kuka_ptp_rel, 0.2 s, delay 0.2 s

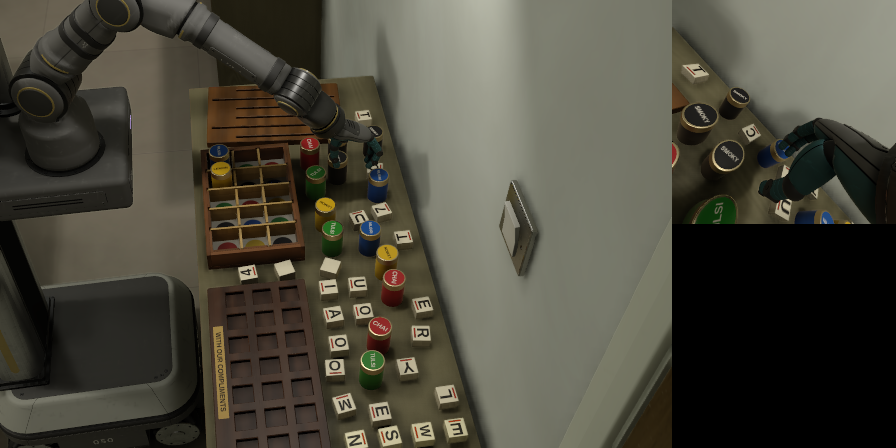R joints 16 34 -7 86 37 30 -49, 591 -154 91, -1 2 -100, 100 1 -1, 46, tips 13 10 105, 17 69 105, 3 68 106. Torso joints 489. Base. Camera 338 -1231 1139, 14 66 -74, 98 -18 3

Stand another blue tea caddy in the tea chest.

PTP_REL {A1 -0.97, A2 2.28, A3 -1.18, A4 -3.02, A5 -0.66, A6 0.39, A7 2.73}
GRIP(46.3)
